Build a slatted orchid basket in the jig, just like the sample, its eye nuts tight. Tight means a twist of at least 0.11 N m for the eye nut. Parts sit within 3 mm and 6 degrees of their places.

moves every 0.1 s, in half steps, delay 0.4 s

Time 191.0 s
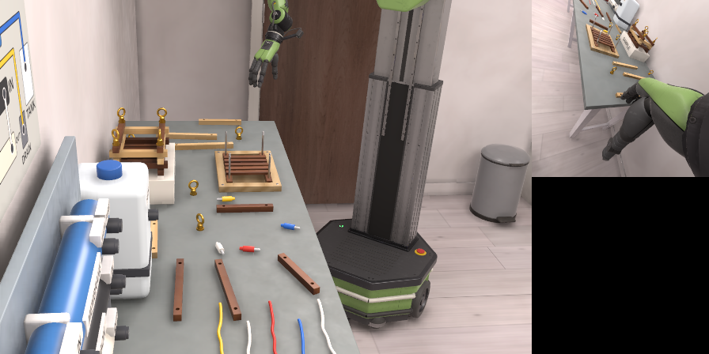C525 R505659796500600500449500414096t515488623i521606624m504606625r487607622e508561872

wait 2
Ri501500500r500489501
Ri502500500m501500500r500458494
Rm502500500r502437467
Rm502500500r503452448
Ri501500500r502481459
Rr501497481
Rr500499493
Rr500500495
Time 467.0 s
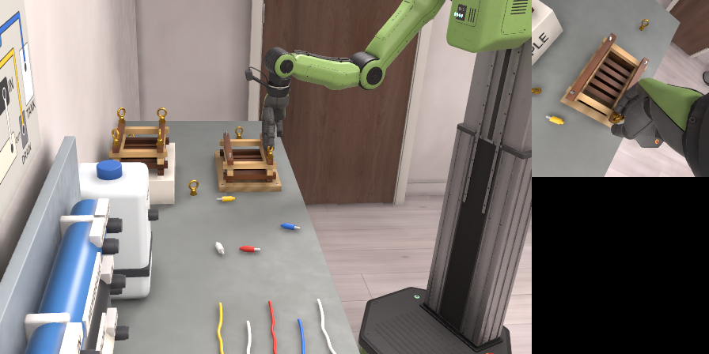C525 R509658649504582443492557581025t515527624i523567626m506568626r490540566e575616689

R490504590512498508500
R489516602514496508500
R491522606516494506500m500501501
R495520604518494506500
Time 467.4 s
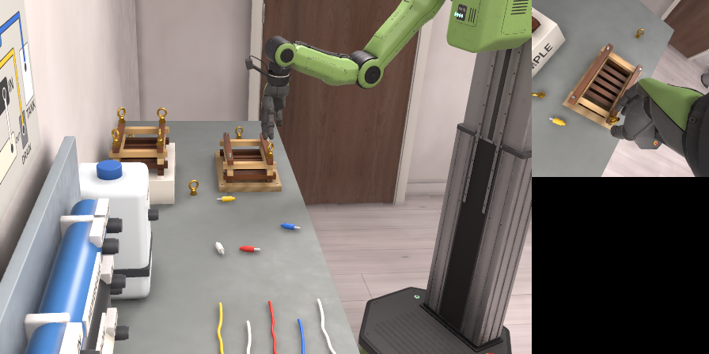C525 R508651653503583445490556583030t515524624i523569626m507569625r490540566e573616690

R497516606518494508500
R499512608520492507500
R501508608520490505500
R503504608522490505500
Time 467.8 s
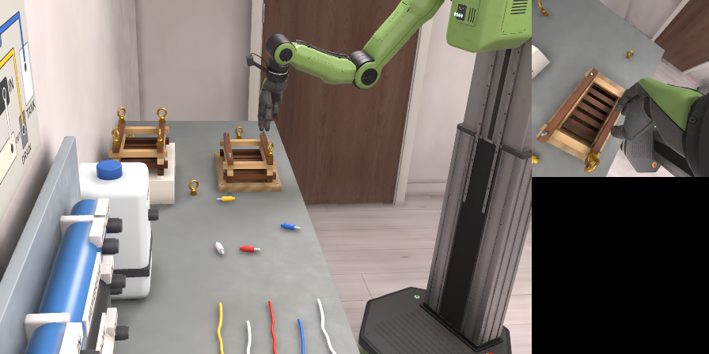C525 R506655674500589454485546588030t515524624i523569626m507569625r490540566e574620703

R505498608524488505500
R507494608524486505500
R509490606526484505500
R509486606528484503500
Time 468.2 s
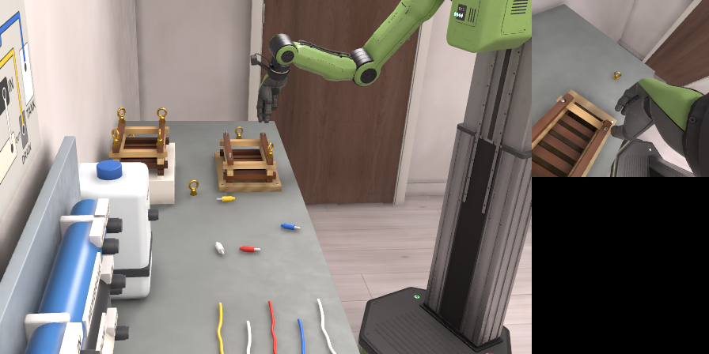C525 R505657697498594467477532592031t515524624i523569626m507570626r490540566e577622719

R511484604528480503500
R511484598530478501500
R510488590530476499500
R510496582528476499500
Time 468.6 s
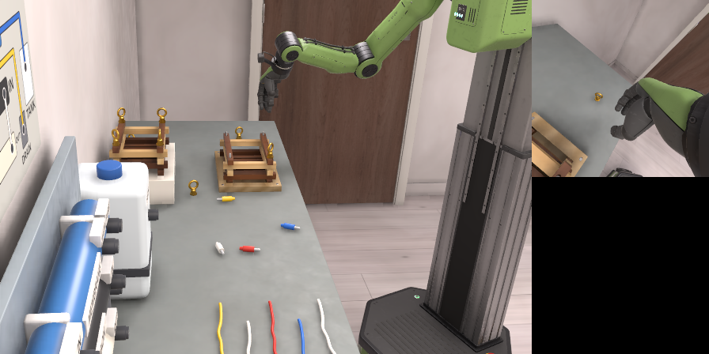C525 R506656720496599485466513593031t515524624i523569626m507570626r490540566e581621736

R510518566520478499500
R509540546512482498500
R505534526504490498500
R502514508502496500500
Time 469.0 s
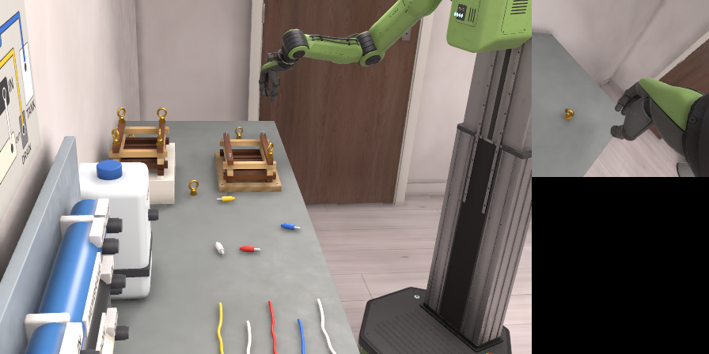C525 R508653741496600505451494587031t515524624i523569626m507570626r490540566e585616753

hold
hold
hold
hold
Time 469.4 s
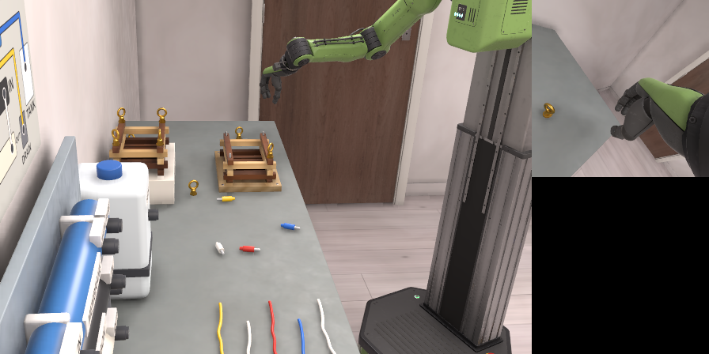C525 R509659750496599512442488581031t515524624i523569626m507570626r490540566e590613761

B504500501
B515500504
B531500508
B544500511
B549501513
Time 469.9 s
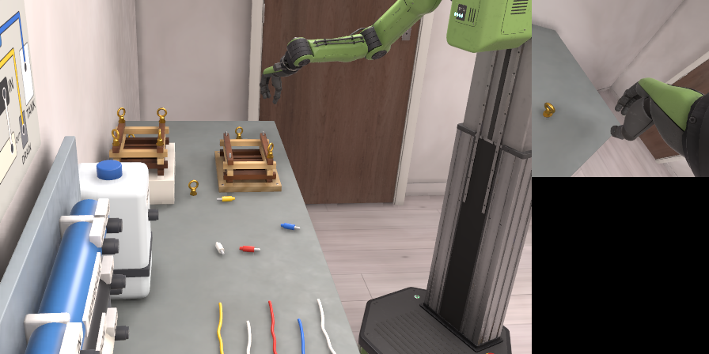C525 R509659750496599512442488580031t515524624i523569626m507570626r490540566e591613762

B545501513
B533500508
B516500502
hold
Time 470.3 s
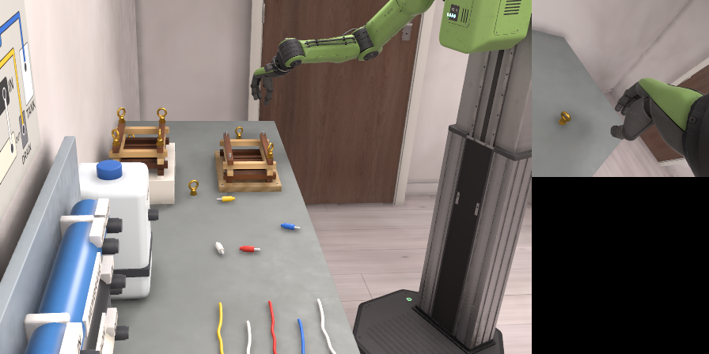C525 R499659742495599512440488579031t515524624i523569626m507570626r490540566e580613755

R508496506
hold
hold
hold
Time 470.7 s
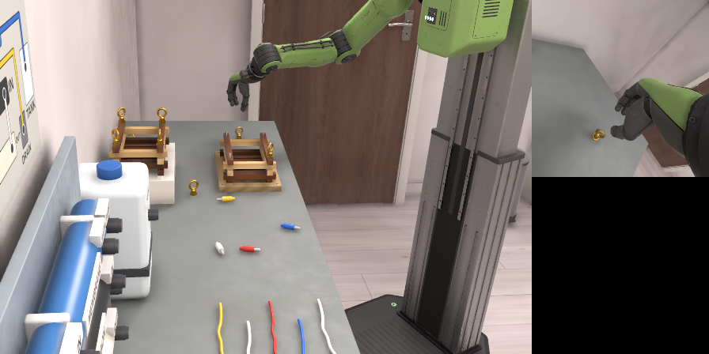C525 R484660729496599512438488578031t515524624i523569626m507570626r490540566e565613745

hold
hold
R502524500496504498500
R500550496492508498500
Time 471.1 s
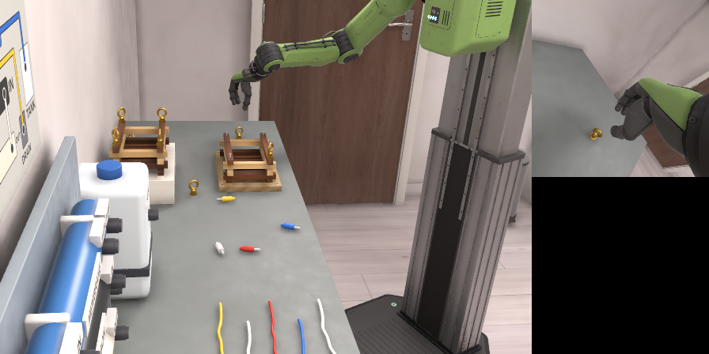C525 R485659730496599512438488578031t515524624i523569626m507570626r490540566e566613746

R498556496490508498500
R500544496492506498500
R502524498
hold
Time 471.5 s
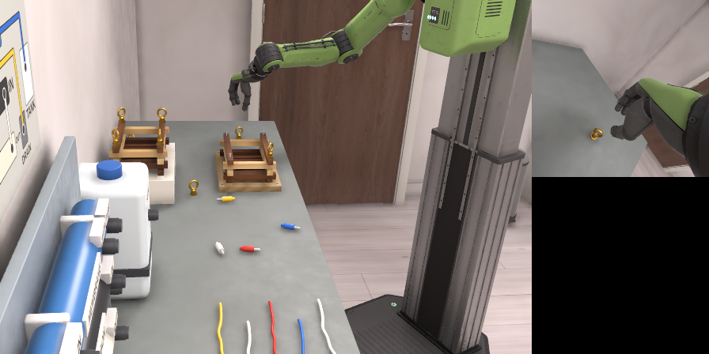C525 R485661731496599511439489578031t515524624i523569626m507570626r490540566e566613745

hold
hold
R500524502498496500500
R500550504496492500500
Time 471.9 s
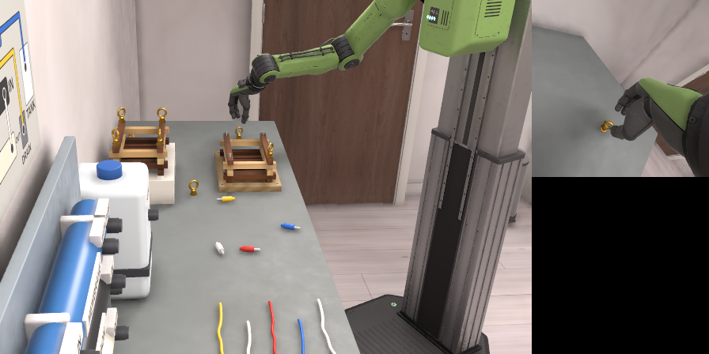C525 R485670729499600506442495581031t515524624i523569626m507570626r490540566e566616741

R500562504494492498500
R500558502494492498500
R500546500494492500500
R500532500496494500500
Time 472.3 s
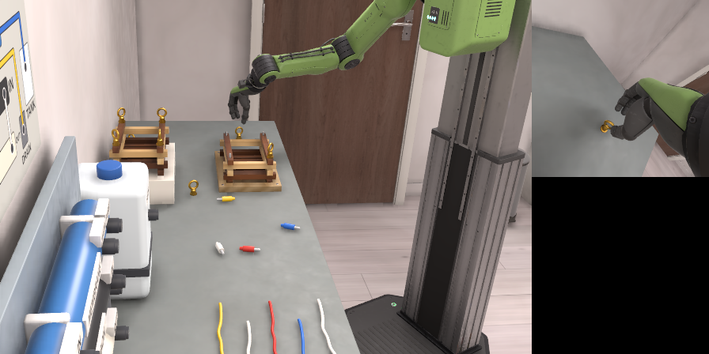C525 R485672730498600505441495581031t515524624i523569626m507570626r490540566e567617741

R500516500
hold
hold
Rt500504500i500495500m500495500
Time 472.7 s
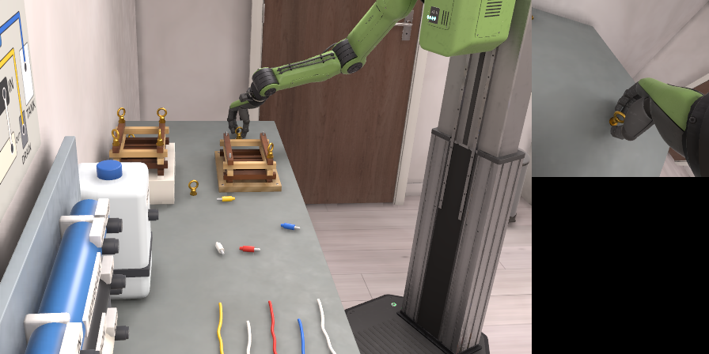C525 R485684730500600501437499577031t515524624i523569626m507570626r490540566e569619739

Rt500505500i500494500m500494500
Rt500505500i500493500m500494500
R502502500t500504500i500493500m500494500
Rt500504500i500493500m500494500
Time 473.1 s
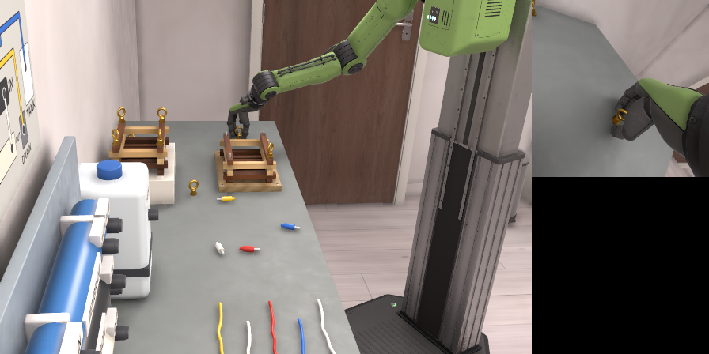C525 R485686730500600500436500577030t515524624i523569626m507570626r490540566e569619738

Rt500504500i500492499m500494499
Rt500504500i500492499m500494500
Rt500505500m500495500
Rt500499500i500499500m500497500
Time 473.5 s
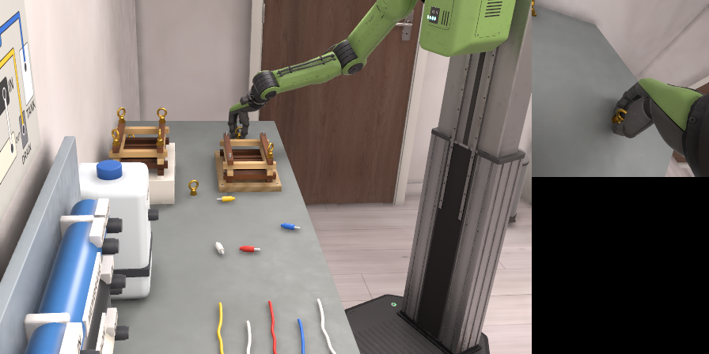C525 R485686730499600500436500577016t515530624i524562626m507561626r490540566e569619738

Rt500505498i499497498m500498498
Rt501510497i499496498m499496497r500500498
Rr500500497
Rt501511497i499496499r500500497
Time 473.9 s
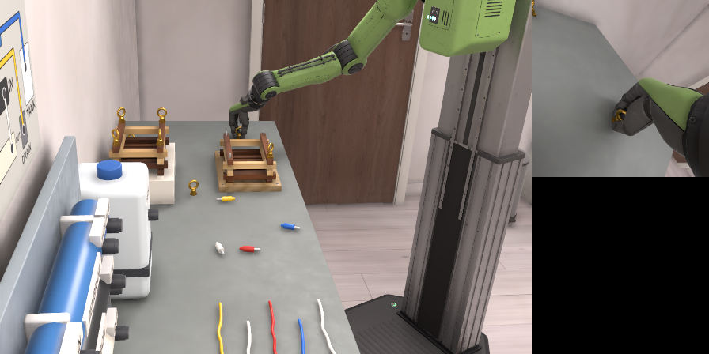C525 R485686730499600500436500577008t515533625i524555626m507556626r490540566e569619738

Rt501511497i499495499m500495498r500500497
Rt501511496m500494497r500500497
hold
Ri498495498r500501497
R498498500
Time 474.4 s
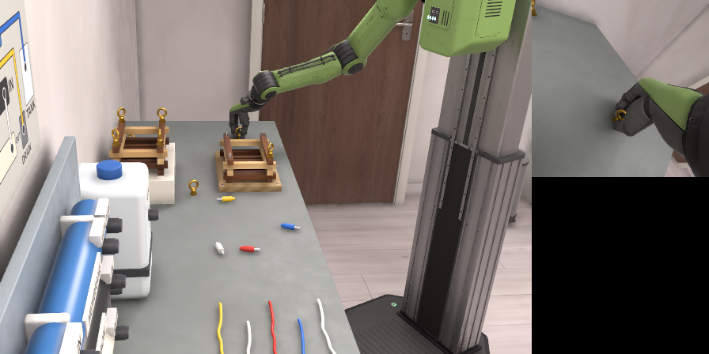C525 R485686730500600500436500577006t515534624i524555625m506556625r490540563e569619738

R498476500504500500500
R498450498506502502500t501511497r500501498
R498422496510502504500
R498406490512500502500
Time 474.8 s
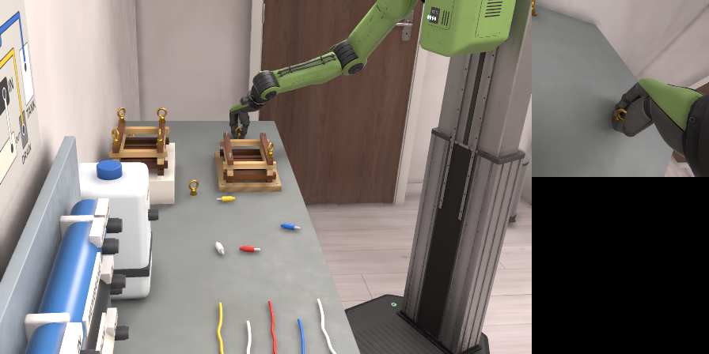C525 R485686730500600500436500577006t515534624i524554626m506556625r490541560e569619738

R497400472510494498500
R495406450508488494500
R499424428504480490500
R504442412498474486500
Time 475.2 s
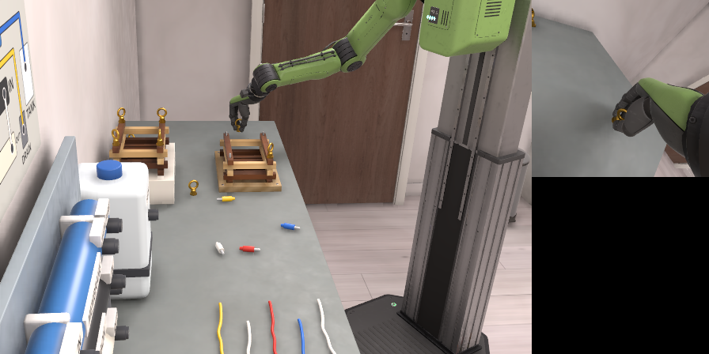C525 R484676730498600504436496577006t515535624i524555626m506556625r490542557e568617741

R506460404496468486500
R506472402494466486500
R506478402492464488500
R504480404492464490500
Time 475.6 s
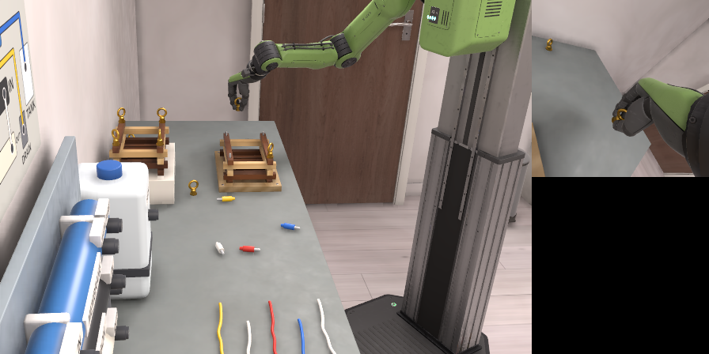C525 R484657721500600510430493571006t515535624i524555626m506556625r490542557e564615740

R502482404492464490500
R502482404492464492500
R504480404492464494500
R504478406492464496500
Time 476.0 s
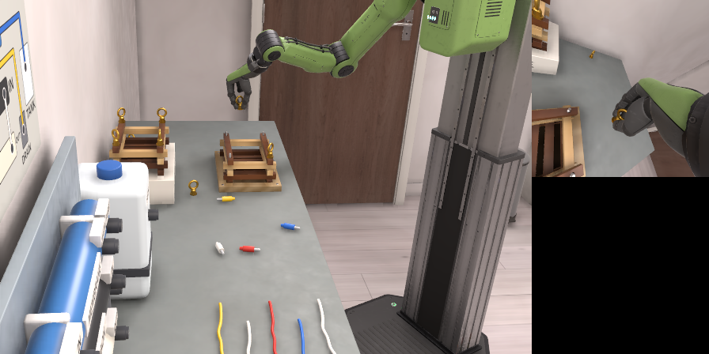C525 R486650701508599507415503552006t515535624i524555626m506556625r490542557e561620728

R504478408492462498500
R506478408492462500500
R508476410494462502500
R506476412494462504500
